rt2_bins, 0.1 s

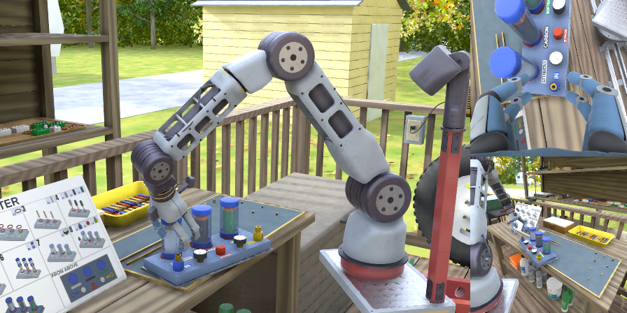R 804 -62 138, -25 -44 -87, -60 77 -22, 60, tips 19 -38 146, 18 38 147, -18 38 147, -18 -38 147. Base. Camera 914 1265 670, -18 -95 -24, -98 18 1

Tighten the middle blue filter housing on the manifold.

0 126 125 133 126 115 105 130 128 128 128 128 128 128 128 128 128 128 128 128 128 128 128
